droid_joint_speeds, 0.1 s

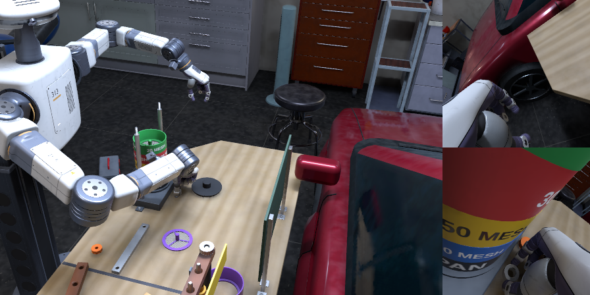R joints 69 28 -86 89 100 -57 -37, 482 7 15, -14 -1 -99, -3 100 0, 14, tips 15 23 125, 16 62 126, 6 43 74, -10 40 66, -21 39 60. L joints 94 93 -96 117 70 -55 32, 475 445 146, 0 0 -100, -100 -4 0, 22, tips 15 -21 125, 15 -73 126, 6 -44 74, -10 -40 66, -21 -39 60. Torso joints 683. Base. Camera 766 -1144 917, -10 84 -53, 99 14 3

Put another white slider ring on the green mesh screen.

[0.06, 0.03, 0.03, 0.07, 0.02, -0.05, 0.07, 1.00, 0.005, 0.025, -0.016, -0.002, -0.018, -0.016, 0.000, 0.000, 0.000, 0.000, 0.000, -0.010, 0.000, 0.000, 0.000, 0.00, 0.01, 0.00, 0.01, 0.00, 0.00, 0.00, 0.78, 0.000, 0.000, 0.000, 0.000, 0.000, 0.000, 0.000, 0.000, 0.000, 0.000, 0.000, 0.000, 0.000, 0.000, 0.000, 0.000, 0.000, 0.000, 0.00]
